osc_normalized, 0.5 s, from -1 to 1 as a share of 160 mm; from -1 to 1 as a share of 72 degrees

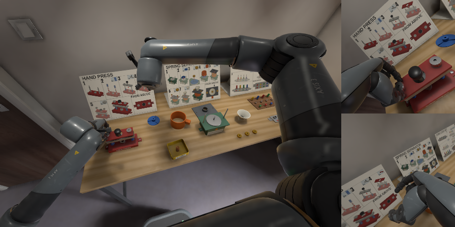R 638 -17 316, 47 53 -71, 60 -78 -19, 27, tips 17 17 123, 26 76 125, 6 44 75, -13 40 66. L 550 209 119, 0 -1 -100, -100 -3 0, 7, tips 16 -31 123, 25 -64 124, 6 -44 72, -13 -40 63. Base. Head -14 47. Camera 128 -21 655, 66 -17 -73, -25 -97 0

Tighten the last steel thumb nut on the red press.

[0.000, 0.000, 0.000, 0.000, 0.000, 0.000, 0.45, 0.000, 0.000, 0.000, 0.000, 0.000, 0.000, 0.000, 0.000, 0.000, 0.000, 0.000, 0.000, 0.012, -0.013, -0.008, 0.007, -0.005, -0.796, 1.00, 0.006, -0.004, 0.001, 0.000, 0.000, 0.000, 0.000, -0.001, -0.028, -0.001, -0.003, -0.025, 0.000, 0.000, 0.000, 0.000, 0.000]
